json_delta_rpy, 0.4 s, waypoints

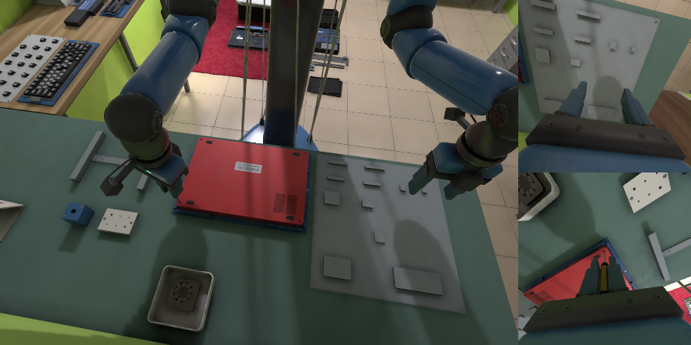R 542 -210 100, 0 -1 -100, -35 -94 1, 18. L 472 337 136, 0 1 -100, 0 100 1, 63. Base. Camera 789 14 633, -51 -7 -86, -16 99 2

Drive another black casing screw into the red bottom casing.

{"right": {"position": {"x": 0.2, "y": -0.1, "z": -2.3}, "rotation": {"roll": 0.2, "pitch": 0.2, "yaw": -50.6}, "grip": 0.00}, "left": {"position": {"x": 0.6, "y": -0.1, "z": -0.4}}, "base": {"forward": 0.1, "left": 0.0, "turn_left": 0.0}}
